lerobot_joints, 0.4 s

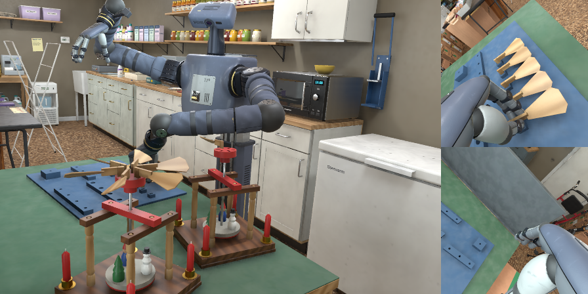R joints 115 56 -70 115 88 -102 57, 461 -228 412, 0 0 -100, 100 0 0, 96, tips 15 -12 123, 21 106 124, 4 106 125, -13 107 122, -28 104 102. L joints 74 46 -87 96 108 -59 -56, 490 120 54, 0 0 -100, 10 99 0, 0, tips 15 -39 124, 24 -54 126, 7 -55 125, -10 -41 62, -21 -40 56. Torso joints 699. Base. Camera 1237 1057 466, -74 -63 -24, -66 75 5
{"right_j1.pos": 114.5, "right_j2.pos": 56.0, "right_j3.pos": -69.9, "right_j4.pos": 114.7, "right_j5.pos": 87.7, "right_j6.pos": -101.7, "right_j7.pos": 57.3, "right_grip.pos": 100, "right_thumb_x.pos": 15.0, "right_thumb_y.pos": -12.0, "right_thumb_z.pos": 123.1, "right_index_x.pos": 21.1, "right_index_y.pos": 105.7, "right_index_z.pos": 124.2, "right_middle_x.pos": 4.0, "right_middle_y.pos": 106.3, "right_middle_z.pos": 125.3, "right_ring_x.pos": -12.5, "right_ring_y.pos": 106.7, "right_ring_z.pos": 121.6, "right_little_x.pos": -28.1, "right_little_y.pos": 104.4, "right_little_z.pos": 102.2, "left_j1.pos": 73.6, "left_j2.pos": 45.6, "left_j3.pos": -86.6, "left_j4.pos": 95.6, "left_j5.pos": 108.0, "left_j6.pos": -58.8, "left_j7.pos": -55.7, "left_grip.pos": 0, "left_thumb_x.pos": 14.7, "left_thumb_y.pos": -38.9, "left_thumb_z.pos": 124.1, "left_index_x.pos": 23.5, "left_index_y.pos": -53.5, "left_index_z.pos": 125.7, "left_middle_x.pos": 6.7, "left_middle_y.pos": -54.7, "left_middle_z.pos": 125.0, "left_ring_x.pos": -9.7, "left_ring_y.pos": -40.7, "left_ring_z.pos": 61.6, "left_little_x.pos": -21.0, "left_little_y.pos": -40.1, "left_little_z.pos": 55.9, "t1.pos": 699.3, "forward.pos": 0.0, "left.pos": 0.0, "turn_left.pos": 0.0}

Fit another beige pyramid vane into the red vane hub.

{"right_j1.pos": 114.5, "right_j2.pos": 56.0, "right_j3.pos": -69.9, "right_j4.pos": 114.8, "right_j5.pos": 87.7, "right_j6.pos": -101.7, "right_j7.pos": 57.4, "right_grip.pos": 100, "right_thumb_x.pos": 14.9, "right_thumb_y.pos": -12.0, "right_thumb_z.pos": 123.1, "right_index_x.pos": 21.1, "right_index_y.pos": 105.6, "right_index_z.pos": 124.3, "right_middle_x.pos": 3.9, "right_middle_y.pos": 106.3, "right_middle_z.pos": 125.3, "right_ring_x.pos": -12.6, "right_ring_y.pos": 106.7, "right_ring_z.pos": 121.6, "right_little_x.pos": -28.2, "right_little_y.pos": 104.3, "right_little_z.pos": 102.2, "left_j1.pos": 82.1, "left_j2.pos": 54.7, "left_j3.pos": -84.9, "left_j4.pos": 102.6, "left_j5.pos": 108.4, "left_j6.pos": -59.3, "left_j7.pos": -39.6, "left_grip.pos": 0, "left_thumb_x.pos": 16.8, "left_thumb_y.pos": -53.6, "left_thumb_z.pos": 118.7, "left_index_x.pos": 21.7, "left_index_y.pos": -45.6, "left_index_z.pos": 122.7, "left_middle_x.pos": 6.0, "left_middle_y.pos": -47.7, "left_middle_z.pos": 122.1, "left_ring_x.pos": -9.6, "left_ring_y.pos": -41.2, "left_ring_z.pos": 57.5, "left_little_x.pos": -20.8, "left_little_y.pos": -40.5, "left_little_z.pos": 52.9, "t1.pos": 700.1, "forward.pos": 0.0, "left.pos": 0.0, "turn_left.pos": 0.0}
